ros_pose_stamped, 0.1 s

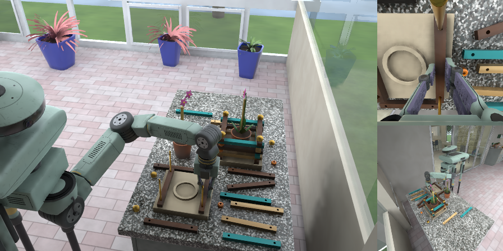R 682 203 51, 0 0 -100, 100 -2 0, 19. Base. Camera 769 -643 967, -14 79 -59, 98 18 0
pose: {position: {x: 0.6820, y: 0.2026, z: 0.0508}, orientation: {x: -0.713, y: -0.701, z: 0.002, w: 0.001}}
gripper: {position: 0.0189}
base: {forward: 0.0000, left: 0.0000, turn_left: 0.000}

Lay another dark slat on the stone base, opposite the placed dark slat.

gripper: {position: 0.0291}
base: {forward: 0.0000, left: 0.0001, turn_left: 0.000}
